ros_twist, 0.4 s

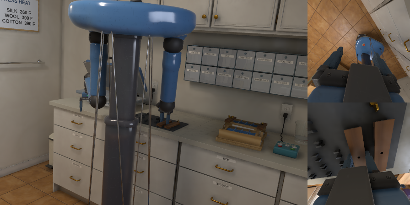R 462 -177 29, 0 0 -100, -40 -91 0, 39. L 300 343 92, 0 0 -100, 26 -97 0, 94. Base. Camera -1530 -348 591, 97 13 -21, 15 -99 9

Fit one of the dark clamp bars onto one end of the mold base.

right_twist: {linear: {x: -0.002, y: -0.004, z: 0.034}, angular: {x: 0.00, y: 0.00, z: 0.00}}
right_gripper: {position: 0.029}
left_twist: {linear: {x: 0.000, y: 0.000, z: 0.000}, angular: {x: 0.00, y: 0.00, z: 0.00}}
left_gripper: {position: 0.094}
cmd_vel: {linear: {x: 0.000, y: 0.000}, angular: {z: 0.000}}
